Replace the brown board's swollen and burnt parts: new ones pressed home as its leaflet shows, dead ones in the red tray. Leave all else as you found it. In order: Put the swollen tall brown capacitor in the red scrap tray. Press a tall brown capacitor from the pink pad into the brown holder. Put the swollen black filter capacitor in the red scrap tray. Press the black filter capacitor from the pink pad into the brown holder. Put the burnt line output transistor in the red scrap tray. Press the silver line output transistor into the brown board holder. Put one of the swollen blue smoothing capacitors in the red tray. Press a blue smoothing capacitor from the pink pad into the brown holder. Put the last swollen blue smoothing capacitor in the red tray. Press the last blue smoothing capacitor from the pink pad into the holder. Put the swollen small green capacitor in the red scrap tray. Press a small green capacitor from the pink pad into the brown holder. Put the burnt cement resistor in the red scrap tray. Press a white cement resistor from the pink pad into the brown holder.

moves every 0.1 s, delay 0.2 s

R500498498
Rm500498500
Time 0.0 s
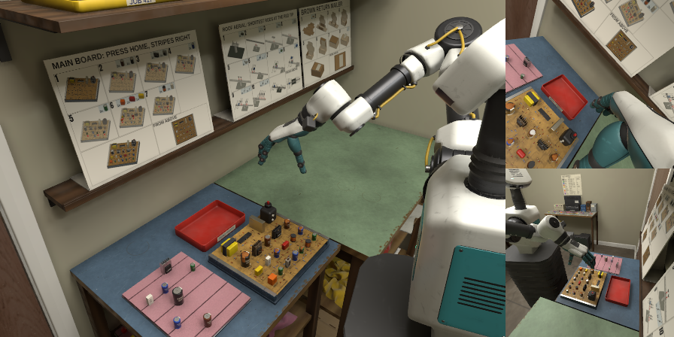C531 R520628464500600500409500541096t515488623i521606624m504606625r487607622l472604602e618551470

Ri498500500m500481499r500489501l500498501
Ri496500500m500456485r500458494l502476507
Ri495500500m502445462r502437467l506446496
R499499499m502459456r503449447l507439468
Ri498500500m502482469r502476456l505461455
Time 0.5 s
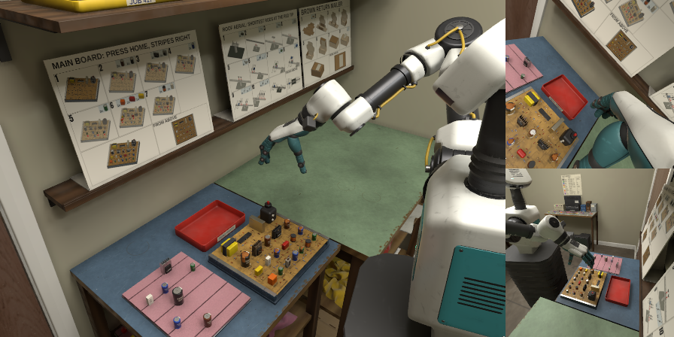C531 R520627464500600500409500541092t515488623i519606624m504584623r487590622l472598605e618551470

Rl501489465
Rm500499494r500500496l500501484
Rm500500495r500500498l500501494
R500496498r500501496l501500497
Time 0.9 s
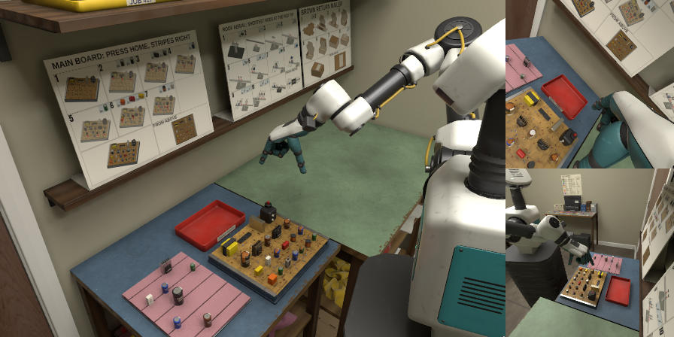C531 R520628464500600500409500541072t515488623i516605624m506544579r490539571l478538566e618551470

R500490498e503495501
R500482498r500500498e503485500
R500475498r500500499e502477498
R501472498e502473495
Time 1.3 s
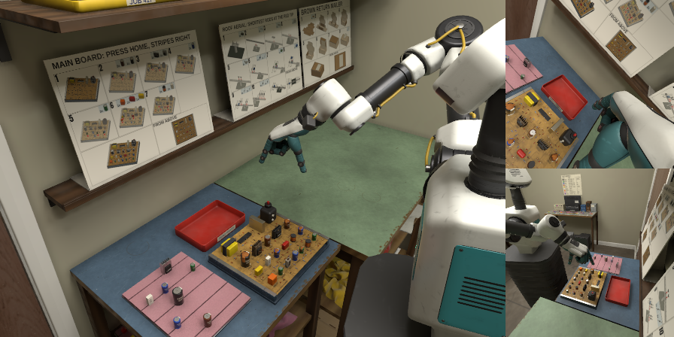C531 R520626464500600500409500541072t515488623i516605624m506544574r490540567l479539560e618549470

R500474499e501475497
R499477499e500477499
R499478499e500477499
R499479498e500479500
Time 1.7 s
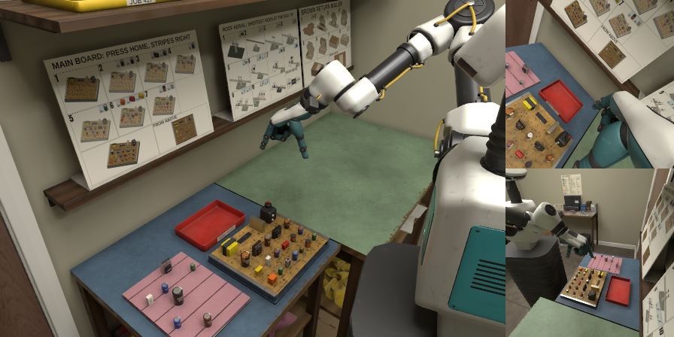C531 R521615464500600500409500541072t515488623i516605624m506544574r490540566l479539560e618536467

R499479498e500480500
R499478499e501480500
R499480499e500482502
R499480499e500481502
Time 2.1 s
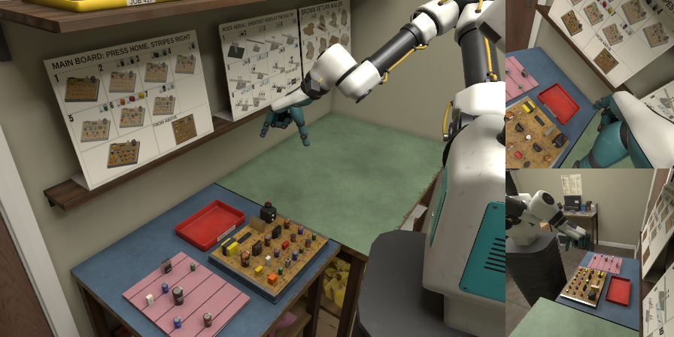C531 R520606464500600500409500541072t515488623i516605624m506544574r490540566l479539560e617524465

R499482499e500483504
R499489498e499490506
hold
hold
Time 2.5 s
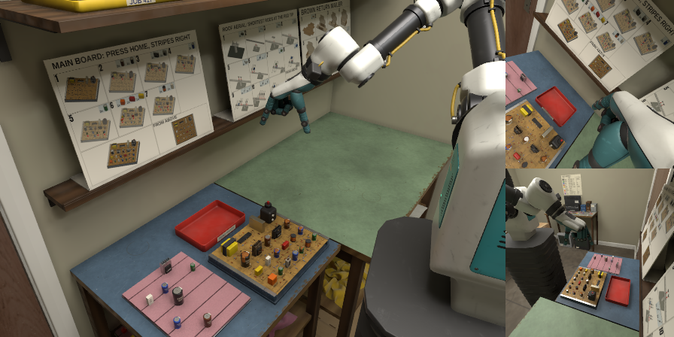C531 R520598464500600500409500541072t515488623i516605624m506544574r490540566l479539560e616515465

hold
hold
hold
B500501502
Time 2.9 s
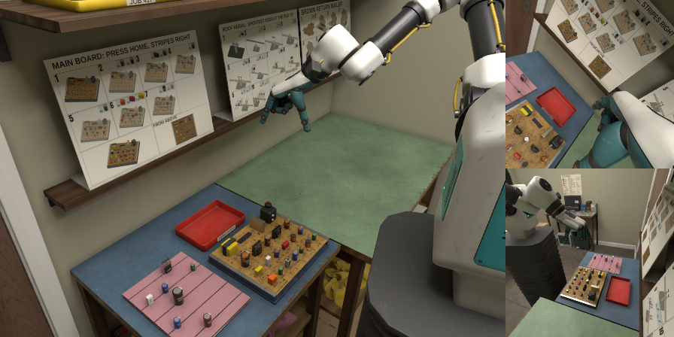C531 R520597464500600500409500541072t515488623i516605624m506544574r490540566l479539560e615514466

B498507512
B494518528
B491528544
B489534556
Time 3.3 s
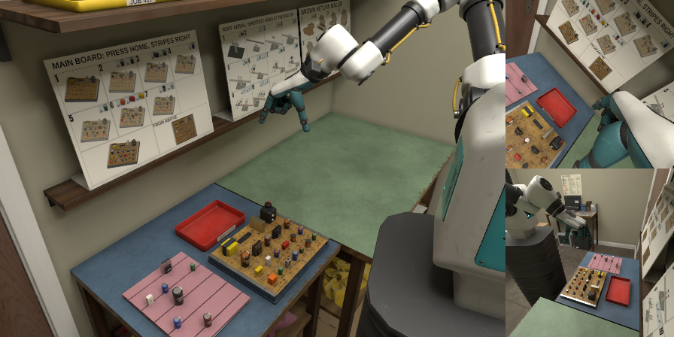C531 R519597462500600499408500540072t515488623i516605624m506544574r490540566l479539560e614513465

B488537559
B489535555
B491528545
R502499505 B494517529
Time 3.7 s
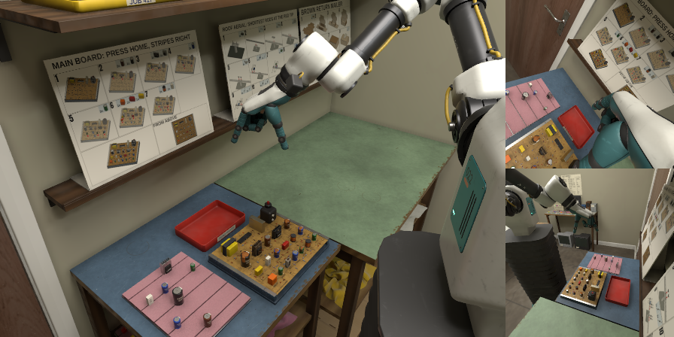C531 R502597433500600500403500525072t515488623i515605624m506544574r490540566l479539560e595512451

hold
hold
hold
hold
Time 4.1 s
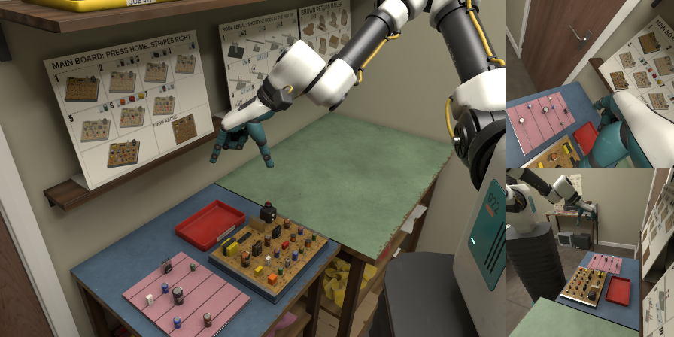C531 R494597416500600500401500516072t515488623i515605624m506544574r490540566l479539560e586514444

hold
hold
hold
hold
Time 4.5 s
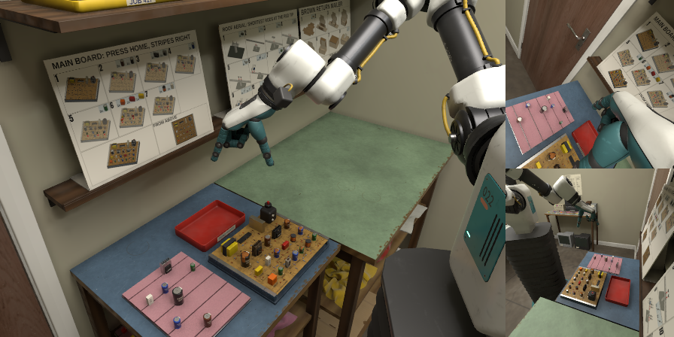C531 R495597418500600500401500516072t515488623i515605624m506544574r490540566l479539560e586513444

hold
hold
hold
R499499498
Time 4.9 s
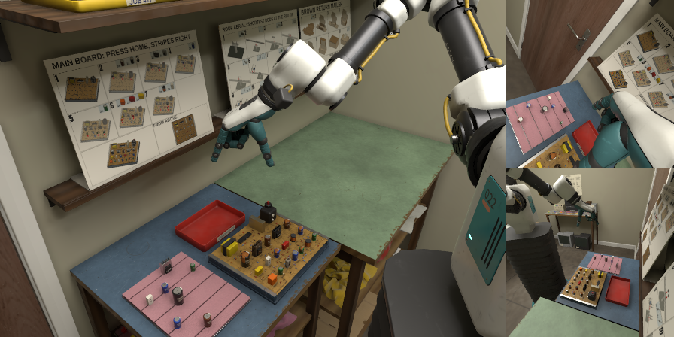C531 R495597418500600500401500516072t515488623i515605624m506544574r490540566l479539560e586514444

R499500500500501501500
R498500504
R496501508500502502500
R495503511499504502500
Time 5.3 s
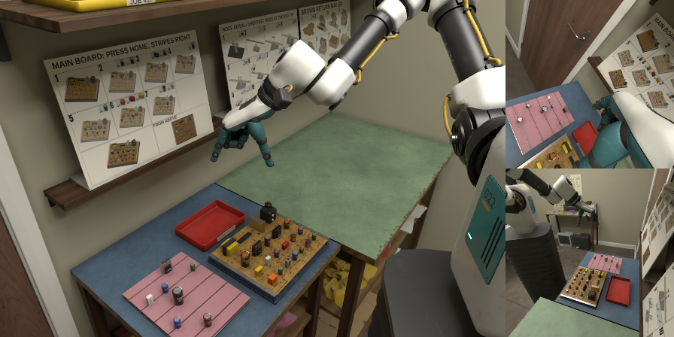C531 R494597418499600500401500517072t515488623i515605624m506544574r490540566l479539560e586514445

R495505514499505503500
R495506516499505504500
R495508519499506503500
R496510522499508503500
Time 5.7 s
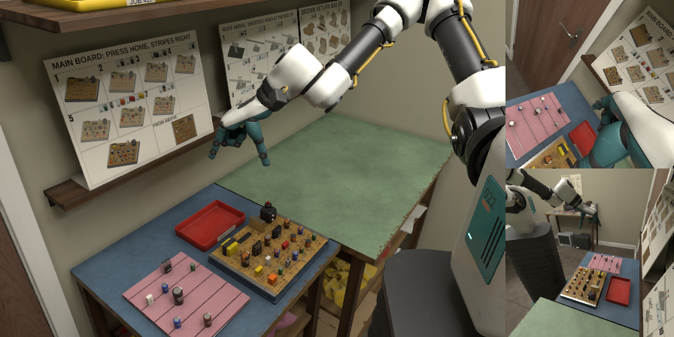C531 R492599423496600499402497521072t515488623i515605624m506544574r490540566l479539560e588521450

R497513524499509504500
R498516526499510504500
R500520529499511503500
R503523530499513503500
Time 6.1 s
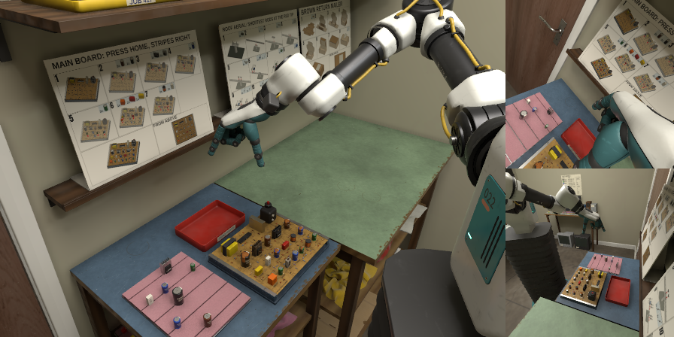C531 R491604433491600497406492532072t515488623i515605624m506544574r490540566l479539560e591536457

R506526530499514502500
R509529530500514501500
R513532529500515500500
R516535527499515500500
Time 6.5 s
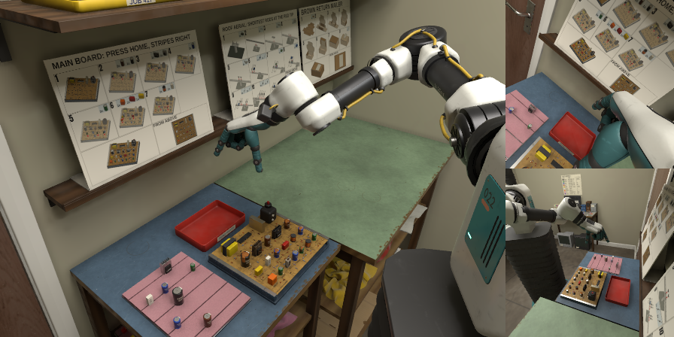C531 R492615447486599497414489549072t515488623i515605624m506544574r490540566l479539560e596555461

R520537526499516499500
R522538523500516498500
R524538519500515497500e516543488
R526538515500514497500e517549484
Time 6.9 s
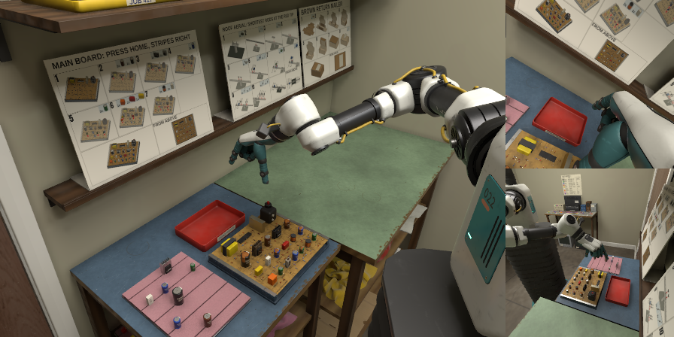C531 R499630459486599499427490568072t515488623i515605624m506544574r490540566l479539560e603577460

R526537511499514497500e516543483
R527535509499513496500
R526532506499512495500
R524529504500511495500
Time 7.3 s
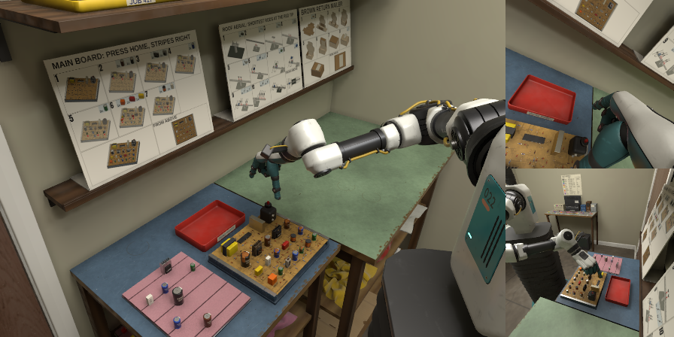C531 R510647467490600500443494582072t515488623i515606624m506544574r490540566l479539560e610595454

R521524501500509496500
R519520499500508497500
R515516499500506497500
R511512499500504498500
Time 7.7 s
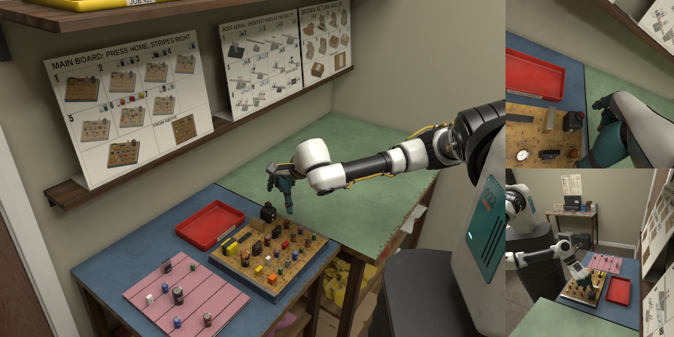C531 R521660469497600500457498590072t515488623i515606624m506544574r490540566l479539560e615606447

R506507499500503498500
R502502499
hold
R500499498
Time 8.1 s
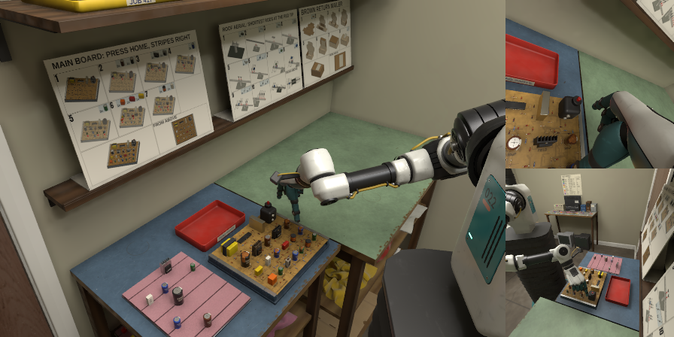C531 R527666469500600500464500593072t515488623i515606624m506544574r490540566l479539560e617611443

hold
hold
hold
R499498499
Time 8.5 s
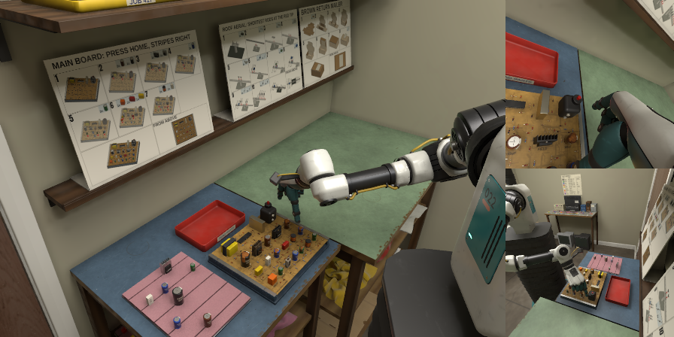C531 R527666469500600500464500593072t515488623i515606624m506544574r490540566l479539560e617612443

R498497498
hold
hold
Rt500501500i500499500
Rt500512501i500489501
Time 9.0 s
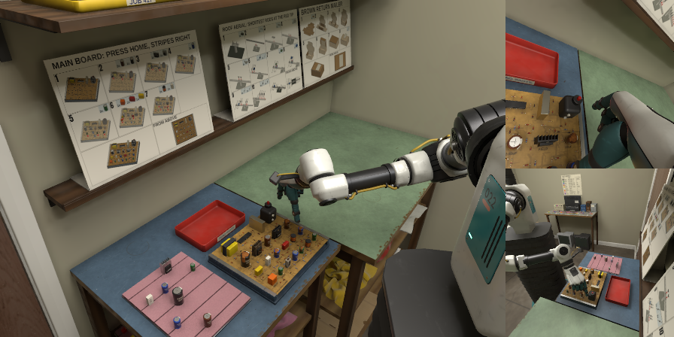C531 R527666469500600500464500593072t515488623i515606624m506544574r490540566l479539560e617612443

R499500499t500512501i500488501
Rt500515501i500485501
R499501499t500513500i500486500
R499502499t500513500i500486500
R499504499t500513500i500488500
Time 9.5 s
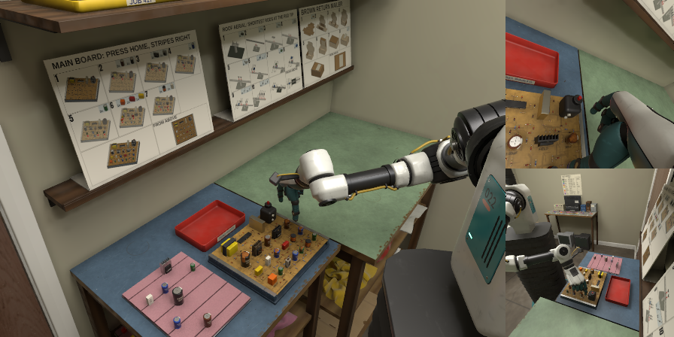C531 R527666469500600500464500593053t515500624i516592625m506544574r490540566l479539560e617612442

R499509499t500512500i500488500
R500514499t500510500i500489500
R500516499t500509500i500496500
R499517499t500502500i500496500
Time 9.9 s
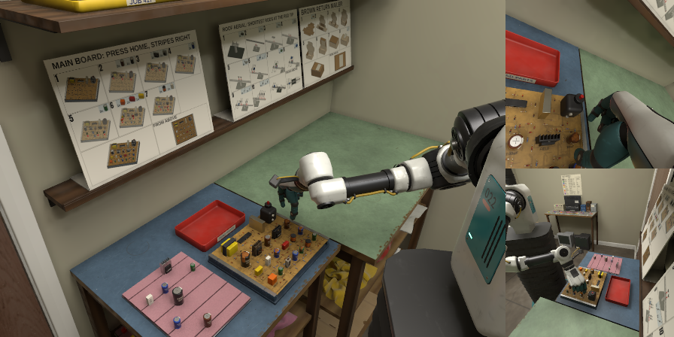C531 R527670469500600500464500593025t515518624i516574625m506544574r490540566l479539560e617618437

R499515499500500501500t500503500i499498500
R500513499t500502499i500496499l500500499
R500509499t501510498i501489498m500500498r500501498l500500498
R499504499t500503499i500497499m501500500r500501500l500500499
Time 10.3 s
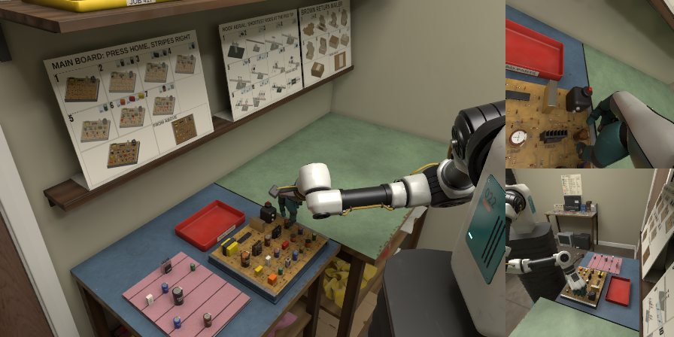C531 R526677469500600500464500593018t515523624i516569625m506544574r490540566l479539560e616623432

R499501499t500507499i500494499m500500498r500501498l500500498
Rt499496501i499506501m500500501r500500501l500500501
hold
Rm500500502
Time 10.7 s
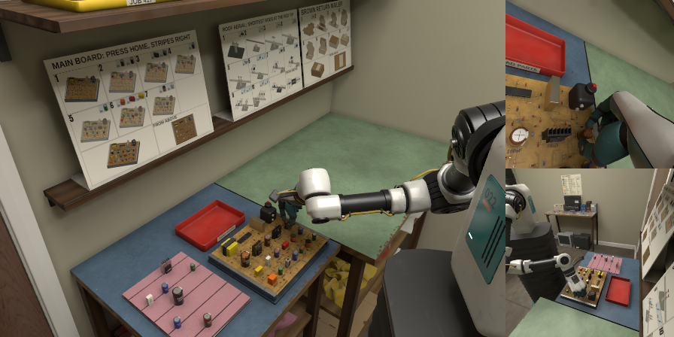C531 R527680469500600500464500593009t516529623i516563624m507543573r490541565l479539558e616626430

Rt500504501i500497501
R500499499i500497500
R500500499t500505500i500496500
Rt500506500i500495500
